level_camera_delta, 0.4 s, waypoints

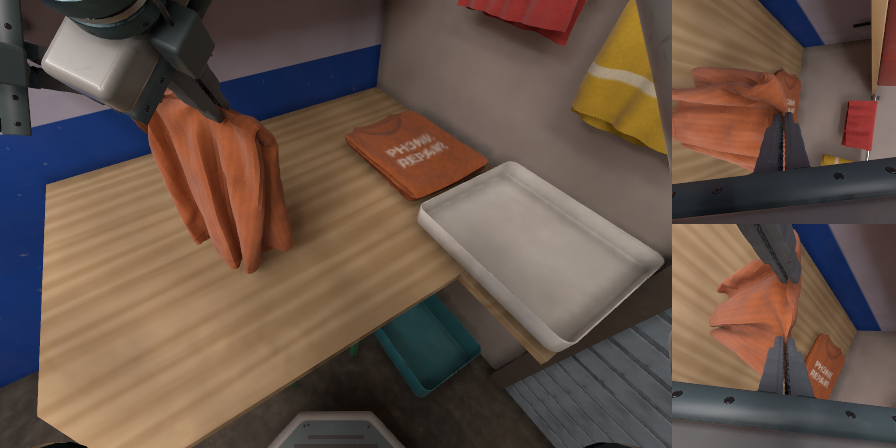R -145 180 332, -4 79 61, 42 -54 73, 4. L -240 180 376, 53 53 66, 27 -84 46, 4. Base. Head 0 50. Camera 1348, 0 77 64, 100 0 0

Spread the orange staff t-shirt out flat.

R512489503503498497496 L511489501501498499496 B500500500
